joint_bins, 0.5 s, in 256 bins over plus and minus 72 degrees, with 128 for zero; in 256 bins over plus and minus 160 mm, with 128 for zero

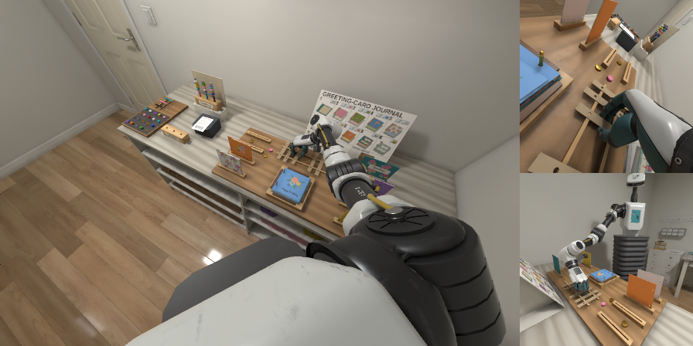R joints 35 33 44 61 -68 -68, 517 -468 39, 0 0 -100, 80 60 0, 16, tips 15 30 124, 24 62 125, 7 60 126, -10 40 66, -21 39 59. Torso joints 441. Base. Head -25 55. Camera 58 -36 733, 52 -24 -82, -42 -91 0

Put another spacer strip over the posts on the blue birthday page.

124 130 138 128 125 134 1 129 139 124 127 124 126 127 124 125 128 128 126 128 128 126 128 128 128 128 128 128
